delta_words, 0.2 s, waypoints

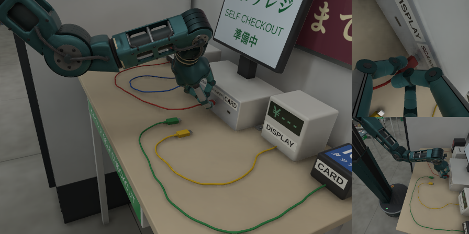R 111 374 728, 50 84 22, 76 -31 -57, 18, tips 0 -14 150, -18 -11 127, -15 9 151. Base. Camera 426, 3 51 86, 100 -5 0

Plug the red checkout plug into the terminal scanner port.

R right 10 down 1 away 4 tipnear 2 open 12t500532477i501500503m542477460 B500500500
